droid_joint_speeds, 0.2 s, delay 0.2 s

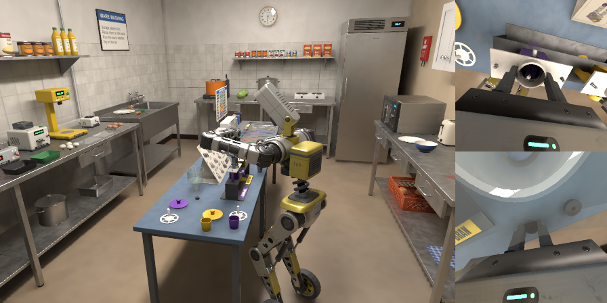R joints 70 54 -88 88 -102 76 -159, 468 -306 15, 0 -1 -100, 25 -97 0, 24. L joints 104 30 -99 112 101 -85 -70, 376 76 195, 0 1 -100, 49 -87 -1, 55. Torso joints 372. Base. Camera -801 1382 875, 65 -69 -32, -73 -68 -2

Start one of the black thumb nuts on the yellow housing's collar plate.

[0.01, 0.01, 0.01, 0.01, 0.01, 0.02, 0.00, 1.00, 0.01, 0.00, 0.01, 0.00, 0.01, -0.01, 0.00, 0.37, 0.000, 0.000, 0.000, 0.00]
